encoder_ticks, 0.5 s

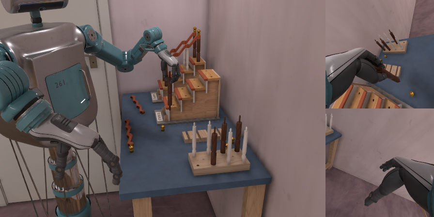R joints 63 57 -26 76 71 -82 -11, 548 -459 1258, 5 3 -100, 96 26 6, 96, tips 15 -12 123, 21 106 124, 4 106 125. L joints 13 51 10 126 59 -93 14, 400 356 1164, -2 -3 -100, -98 20 2, 14, tips 15 -32 124, 24 -61 126, 6 -61 125. Torso joints 471. Base. Camera 863 -806 1597, -36 83 -42, 92 38 -4
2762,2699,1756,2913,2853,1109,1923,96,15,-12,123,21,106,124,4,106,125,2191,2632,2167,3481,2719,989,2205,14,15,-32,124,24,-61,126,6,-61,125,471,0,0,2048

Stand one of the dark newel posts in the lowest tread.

2761,2699,1756,2913,2852,1110,1923,96,15,-12,123,21,106,124,4,106,125,2007,2632,2439,3373,2797,1021,1964,0,17,-48,119,22,-52,123,6,-56,123,472,0,0,2048
